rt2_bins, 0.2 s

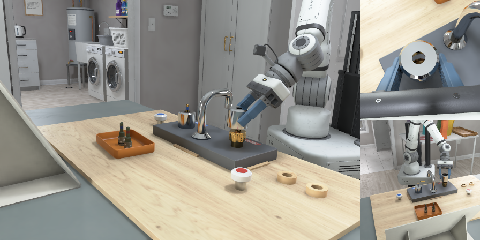R 448 299 915, 71 -1 -71, -1 -100 1, 50. Camera 765 1055 1117, -21 -94 -26, -98 21 3

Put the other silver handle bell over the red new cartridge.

0 127 128 117 128 128 128 161
